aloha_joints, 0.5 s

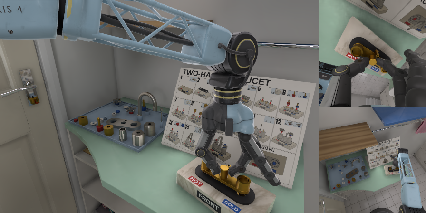R joints 12 19 -14 87 -2 74 41, 653 -284 911, -5 -11 -99, 42 -91 7, 14, tips 0 -20 175, 30 95 176, 0 17 177, -30 105 172. Torso joints 172. Camera 250 -392 1250, 72 56 -40, 61 -79 -1
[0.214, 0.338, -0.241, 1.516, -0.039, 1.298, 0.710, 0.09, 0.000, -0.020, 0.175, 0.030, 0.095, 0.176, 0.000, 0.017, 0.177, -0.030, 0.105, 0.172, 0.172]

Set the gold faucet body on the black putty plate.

[0.214, 0.344, -0.241, 1.533, -0.036, 1.274, 0.711, 0.00, 0.000, 0.007, 0.161, 0.030, 0.095, 0.176, 0.000, -0.026, 0.152, -0.030, 0.108, 0.170, 0.172]
